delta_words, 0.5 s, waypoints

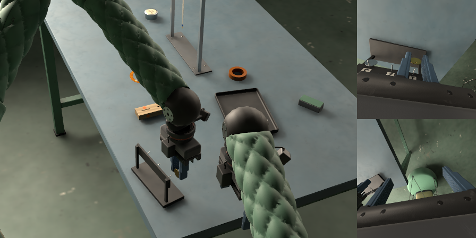R 145 958 835, 0 100 0, 32 0 -95, 110. L 29 1077 1042, 0 100 0, 56 0 -83, 24. Camera 1152, 2 66 75, 100 -2 0

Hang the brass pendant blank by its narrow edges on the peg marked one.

R right 0 tipaway 0 L left 6 down 2 near 3 tipaway 0 close 6
